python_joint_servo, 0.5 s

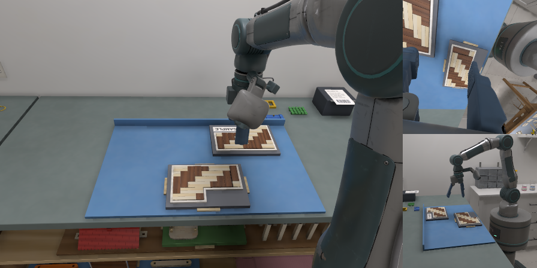R joints 5 8 106 2 75 -81, 444 -32 165, -16 5 -99, -95 25 17, 90. Torso joints 29. Base. Camera -37 245 597, 75 -26 -61, -30 -95 4
arm.servo_j([0.096, 0.144, 1.857, 0.030, 1.308, -1.421])
arm.gripper.move(0.090)
torso.move(0.029)
base.move(0.000, 0.000, 0.000)

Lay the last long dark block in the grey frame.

finish()
